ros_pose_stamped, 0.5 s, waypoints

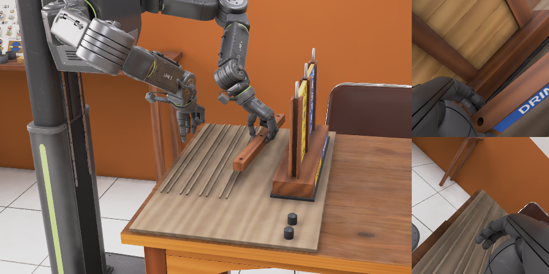R 334 -86 891, 0 0 -100, -4 100 0, 50, tips 13 8 105, 20 70 106, 5 71 105, -9 34 56, -18 33 50. L 512 40 844, 0 0 -100, -100 9 0, 25, tips 12 -20 104, 20 -57 105, 5 -58 105, -8 -34 50, -18 -33 45. Base. Camera 828 -1475 1479, -28 88 -38, 96 29 -3
right_pose: {position: {x: 0.3336, y: -0.0860, z: 0.8908}, orientation: {x: 0.018, y: -1.000, z: 0.001, w: 0.000}}
right_gripper: {position: 0.0499}
right_thumb: {thumb_x: 0.0126, thumb_y: 0.0081, thumb_z: 0.1046}
right_index: {index_x: 0.0196, index_y: 0.0704, index_z: 0.1055}
right_middle: {middle_x: 0.0050, middle_y: 0.0709, middle_z: 0.1050}
right_ring: {ring_x: -0.0085, ring_y: 0.0339, ring_z: 0.0555}
right_little: {little_x: -0.0177, little_y: 0.0330, little_z: 0.0498}
left_pose: {position: {x: 0.5120, y: 0.0398, z: 0.8436}, orientation: {x: -0.675, y: 0.738, z: 0.000, w: 0.001}}
left_gripper: {position: 0.0248}
left_thumb: {thumb_x: 0.0119, thumb_y: -0.0202, thumb_z: 0.1044}
left_index: {index_x: 0.0202, index_y: -0.0573, index_z: 0.1052}
left_middle: {middle_x: 0.0055, middle_y: -0.0579, middle_z: 0.1050}
left_ring: {ring_x: -0.0079, ring_y: -0.0342, ring_z: 0.0496}
left_little: {little_x: -0.0178, little_y: -0.0332, little_z: 0.0448}
base: {forward: 0.0000, left: 0.0000, turn_left: 0.000}

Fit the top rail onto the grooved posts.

right_pose: {position: {x: 0.3338, y: -0.0867, z: 0.8902}, orientation: {x: 0.018, y: -1.000, z: 0.001, w: 0.000}}
right_gripper: {position: 0.0500}
right_thumb: {thumb_x: 0.0127, thumb_y: 0.0082, thumb_z: 0.1047}
right_middle: {middle_x: 0.0049, middle_y: 0.0711, middle_z: 0.1050}
right_ring: {ring_x: -0.0086, ring_y: 0.0339, ring_z: 0.0556}
right_little: {little_x: -0.0174, little_y: 0.0331, little_z: 0.0498}
left_pose: {position: {x: 0.4546, y: 0.0348, z: 0.8474}, orientation: {x: -0.508, y: 0.861, z: 0.001, w: -0.001}}
left_gripper: {position: 0.0099}
left_thumb: {thumb_x: 0.0142, thumb_y: -0.0413, thumb_z: 0.0979}
left_index: {index_x: 0.0188, index_y: -0.0464, index_z: 0.1022}
left_middle: {middle_x: 0.0050, middle_y: -0.0486, middle_z: 0.1019}
left_ring: {ring_x: -0.0085, ring_y: -0.0351, ring_z: 0.0478}
left_little: {little_x: -0.0177, little_y: -0.0342, little_z: 0.0430}
base: {forward: -0.0002, left: 0.0002, turn_left: 0.000}
